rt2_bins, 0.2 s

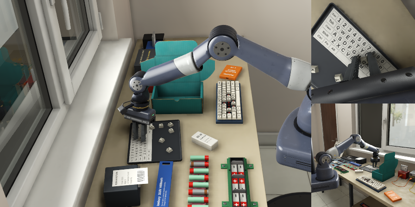R 659 251 22, 0 22 -98, 100 -2 0, 23. Base. Camera -133 1373 1057, 45 -71 -54, -87 -48 -9

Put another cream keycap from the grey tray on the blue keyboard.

0 128 128 128 129 128 128 202 128 128 128
